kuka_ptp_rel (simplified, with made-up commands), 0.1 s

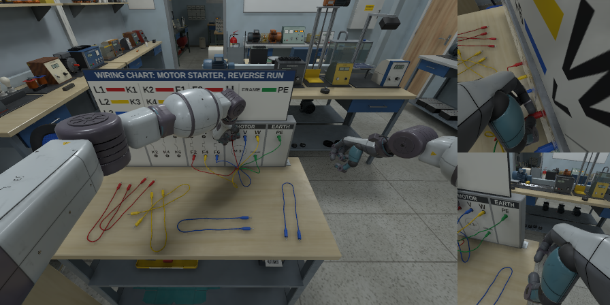R joints 88 73 -85 97 -96 36 -143, 731 -411 1017, 3 42 -91, 100 -8 0, 12, tips 24 35 133, 26 81 135, 8 54 93. L joints 97 13 -91 59 68 -77 150, 930 -20 994, 34 -50 -79, -2 -85 53, 0, tips 20 -44 133, 27 -68 137, 9 -56 78. Torso joints 531. Base. Head 0 38. Camera 161 0 1520, 79 0 -62, 0 -100 0

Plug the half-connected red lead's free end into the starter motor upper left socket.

R: GRIP(12.7)
L: PTP_REL {A1 0.00, A2 -0.03, A3 0.01, A4 -0.08, A5 0.01, A6 0.02, A7 -0.05}
L: SET_thumb({thumb_x -3.8, thumb_y 10.9, thumb_z 5.8})
L: SET_index({index_x -2.4, index_y -10.5, index_z 7.7})
SET_base({forward -0.3, left 0.0, turn_left 0.00})
